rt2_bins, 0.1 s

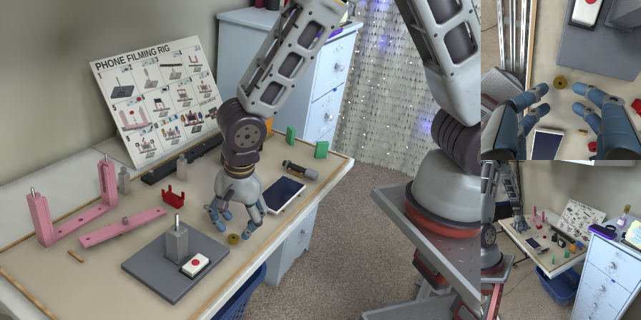R 720 -97 865, -7 -8 -99, 79 -61 0, 36, tips 19 -26 147, 18 26 146, -18 26 147, -18 -26 147. Base. Camera 940 519 1429, -28 -80 -52, -96 28 7

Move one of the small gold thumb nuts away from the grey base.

0 128 128 126 128 128 129 182 128 128 128 128 128 128 128 128 128 128 128 128 128 128 128
